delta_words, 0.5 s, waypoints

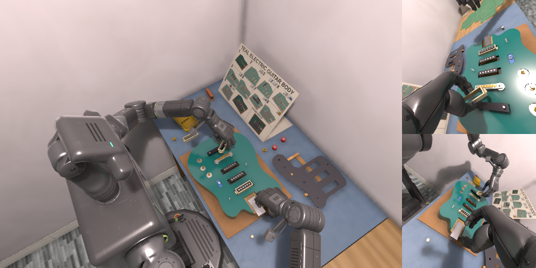R 150 877 243, 0 100 0, -53 0 85, 27, tips 15 25 124, 23 67 126, 6 68 125, -10 41 66, -22 39 59. L 21 954 564, 3 100 5, -86 0 51, 20, tips 15 -30 124, 23 -65 126, 6 -64 125, -10 -43 56, -22 -42 51. Base. Camera 1890, -7 84 54, 100 9 0

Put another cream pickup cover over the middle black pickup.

R right 1 near 1t500500500i500500500r500500500l500500500 L right 37 down 3 near 117 tipaway 1 cw 23 tipright 1 close 15t500492498i499504499m501504499r500500500l500500500 B500500500
